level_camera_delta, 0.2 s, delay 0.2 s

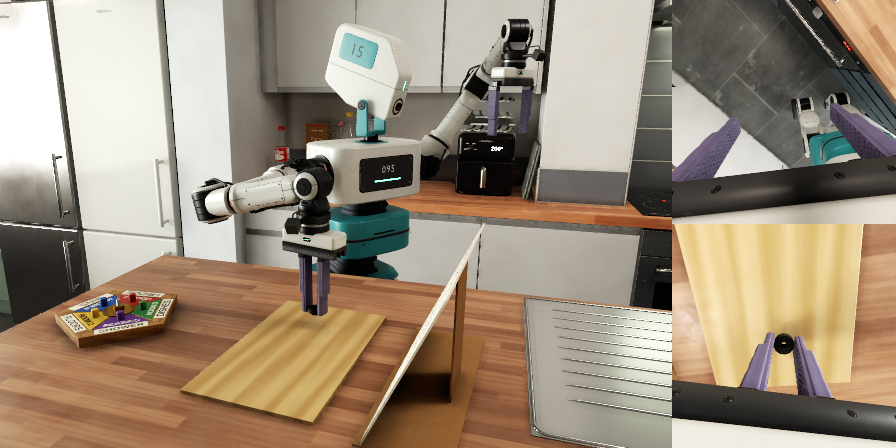R -45 439 1001, 0 100 -1, -83 0 56, 27. L 478 112 1457, 0 100 0, -81 0 -59, 128. Base. Camera 488, 0 25 97, 100 0 0

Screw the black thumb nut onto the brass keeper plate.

R396469509500500500490 L500500500 B500500500
